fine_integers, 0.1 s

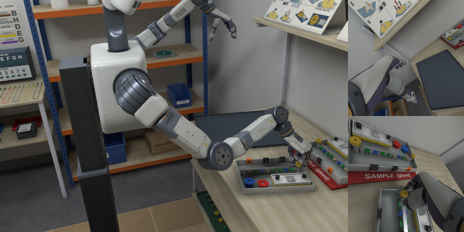R 685 -199 51, -1 1 -100, 74 -68 -1, 14, tips 17 27 125, 15 68 126, 7 45 70, -10 42 62, -22 41 56. L 551 297 464, 0 0 -100, -100 0 0, 96, tips 15 12 123, 21 -106 124, 4 -106 125, -13 -107 122, -28 -104 102. Base. Camera -9 -1138 814, 19 88 -44, 97 -23 -6
68475,-19864,5067,-28672,-12627,47,1439,1692,2665,12455,1502,6758,12568,675,4452,7020,-1004,4192,6163,-2154,4097,5552,55138,29685,46410,22213,-22203,1,9600,1510,1202,12308,2107,-10566,12424,401,-10619,12530,-1251,-10691,12154,-2811,-10437,10222,0,0,0

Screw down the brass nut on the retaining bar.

68482,-19859,5070,-28672,-12622,46,1179,257,2976,12455,2792,6447,12570,672,4446,6935,-1009,4189,6168,-2186,4097,5516,55143,29679,46409,22210,-22202,-2,9600,1510,1202,12308,2107,-10566,12423,401,-10619,12530,-1251,-10691,12154,-2811,-10437,10222,2,3,-1
